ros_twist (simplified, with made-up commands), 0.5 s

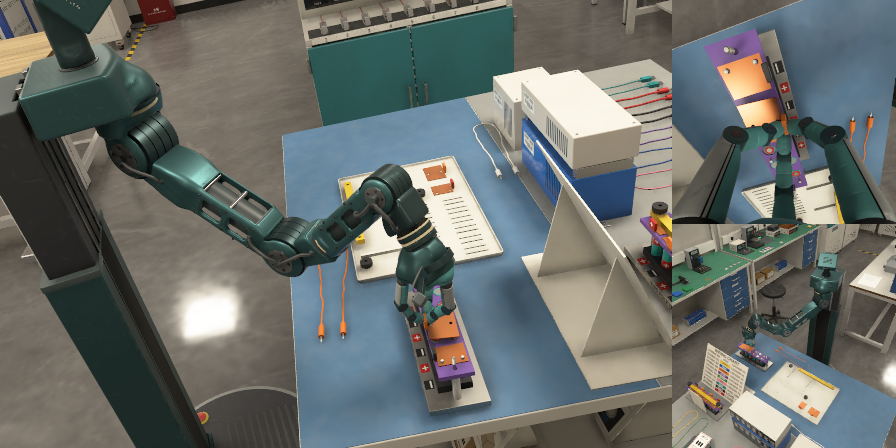R 457 -397 123, -6 5 -100, -51 86 8, 3, tips 0 -8 151, 10 6 152, -9 5 151. Base. Camera 202 -1139 880, 15 81 -57, 94 -29 -18

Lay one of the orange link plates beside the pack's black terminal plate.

twist: {linear: {x: -0.003, y: -0.001, z: -0.009}, angular: {x: 0.06, y: -0.15, z: 0.10}}
gripper: {position: 0.000}
thumb: {thumb_x: 0.000, thumb_y: 0.000, thumb_z: 0.000}
index: {index_x: 0.000, index_y: 0.000, index_z: 0.000}
middle: {middle_x: 0.000, middle_y: 0.000, middle_z: -0.002}
cmd_vel: {linear: {x: 0.000, y: 0.000}, angular: {z: 0.000}}
